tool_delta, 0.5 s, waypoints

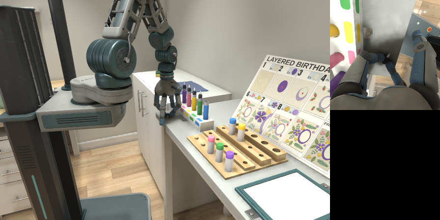R 3 388 906, 0 100 0, -96 0 27, 12, tips 0 -15 157, 97 0 156, 0 16 157, -97 0 156. Base. Camera 406, -1 38 92, 100 3 0

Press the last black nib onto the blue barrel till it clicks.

R500500500500500500510t500495500m500505500r500500500 B500500500
